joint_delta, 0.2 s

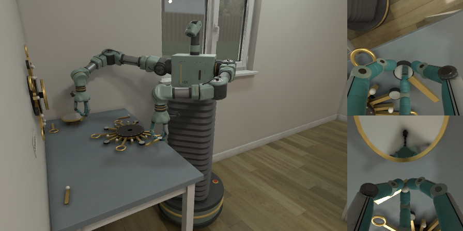R joints -19 102 -5 83 -98 80 13, 349 -646 925, 0 0 -100, -71 70 0, 9, tips 0 -11 145, 10 6 146, -12 7 146. L joints 83 -1 -92 77 -130 105 98, 488 -90 898, 0 0 -100, 62 79 0, 30, tips 0 20 146, 21 -13 146, -21 -12 146. Torso joints 378. Base. Camera 1470 226 1404, -91 -23 -35, -25 97 1

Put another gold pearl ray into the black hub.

R398541587580515456353491t500513493i483492489m518490488 L497498490626491507529485t500485494i481509491m519511490 B500500500
